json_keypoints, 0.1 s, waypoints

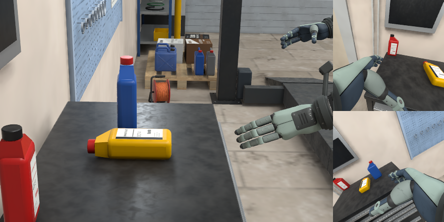R 489 -71 258, -17 94 -28, 98 15 -12, 81, tips 13 -10 103, 18 89 104, 3 90 105, -11 90 102. L 224 485 200, 80 -17 -58, -21 -98 0, 81, tips 12 31 89, 18 -110 90, 3 -111 91, -11 -111 88. Camera -295 1283 576, 66 -67 -34, -70 -71 2
{"right": {"points": [509.8, -184.3, 292.4, 439.4, -78.5, 264.1, 538.3, -63.8, 252.4], "thumb": [12.5, -10.3, 103.3], "index": [17.8, 89.0, 104.3], "middle": [3.3, 89.6, 105.3], "ring": [-10.6, 89.9, 102.2]}, "left": {"points": [128.1, 505.8, 269.1, 213.0, 435.9, 199.6, 234.3, 534.2, 199.5], "thumb": [12.4, 31.5, 89.1], "index": [17.7, -110.4, 89.7], "middle": [3.1, -110.8, 90.9], "ring": [-10.7, -110.7, 87.8]}}

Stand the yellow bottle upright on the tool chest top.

{"right": {"points": [510.5, -184.2, 291.6, 440.2, -78.5, 263.3, 539.0, -63.8, 251.6]}, "left": {"points": [180.0, 506.5, 274.0, 244.4, 436.1, 185.6, 281.4, 529.1, 195.7], "thumb": [12.5, 31.7, 88.8], "index": [17.7, -110.0, 89.2], "middle": [3.2, -111.0, 90.3], "ring": [-10.6, -110.0, 88.7]}}
